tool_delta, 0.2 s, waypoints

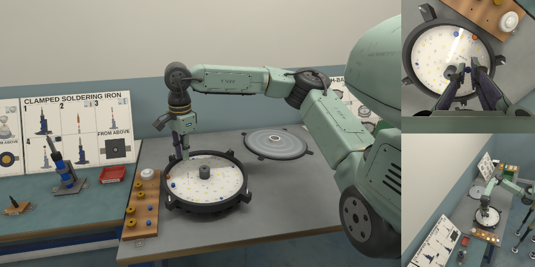R -67 361 541, -1 100 1, -59 -1 81, 11. Base. Camera 493, -2 47 88, 100 4 0

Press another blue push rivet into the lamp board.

R391445499501500475489 B500500500
